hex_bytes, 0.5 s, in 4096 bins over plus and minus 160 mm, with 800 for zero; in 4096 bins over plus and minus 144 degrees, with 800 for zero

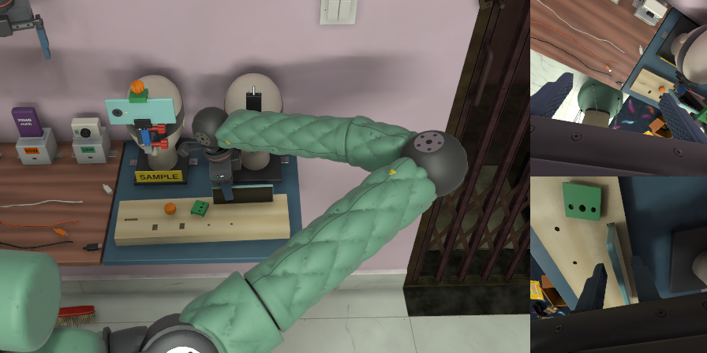R -100 1107 1001, 12 99 0, -5 0 100, 32. L -524 748 1052, 0 100 0, 96 0 27, 110. Camera 1184, -1 73 69, 100 1 0

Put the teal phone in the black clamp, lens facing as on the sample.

7FE80082E800800800FF88007FE800800800800000
